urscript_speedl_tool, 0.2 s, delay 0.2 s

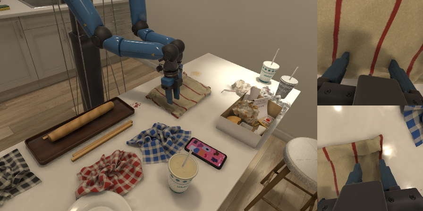R 122 577 775, 19 98 -10, -67 6 -74, 41. L 130 626 972, 1 100 -1, -68 0 -73, 90. Base. Camera 1560, 6 63 78, 100 -9 0

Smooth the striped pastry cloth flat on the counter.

speedl(in_tool([0.000, 0.000, 0.000, 0.00, 0.00, 0.00]), a=5) # right
rq_move(145) # right
speedl(in_tool([-0.048, -0.001, 0.000, 0.00, 0.00, 0.00]), a=5) # left
rq_move(10) # left
set_base([0.000, 0.000, 0.00])
